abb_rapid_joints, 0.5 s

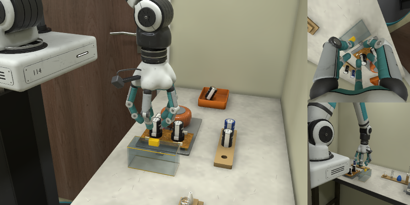R joints -3 18 129 1 33 -96, 460 26 124, 0 1 -100, -14 99 1, 48, tips 0 -32 146, 30 -10 147, 19 26 146, -19 26 146, -30 -9 147. Torso joints 703. Base. Camera 758 -589 473, -40 82 -41, 90 44 0
MoveAbsJ [-3.2,18.1,128.8,1.1,33.0,-95.5], vmax, fine, tool0;
g_MoveTo 48.1;
Set_thumb [0.0,-32.3,146.2];
Set_index [30.5,-9.9,146.8];
Set_middle [18.7,26.1,146.5];
Set_ring [-18.9,25.5,146.1];
Set_little [-30.1,-9.4,146.6];
Set_torso [703.1];
Set_base [0.0,0.0,0.0];

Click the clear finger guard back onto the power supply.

MoveAbsJ [0.6,19.2,127.1,0.4,33.4,-99.3], vmax, fine, tool0;
g_MoveTo 48.3;
Set_thumb [0.0,-32.6,146.3];
Set_index [30.3,-9.9,146.9];
Set_middle [19.2,25.9,146.4];
Set_ring [-19.4,26.0,146.1];
Set_little [-30.5,-9.6,145.8];
Set_base [-0.1,-0.1,0.0];
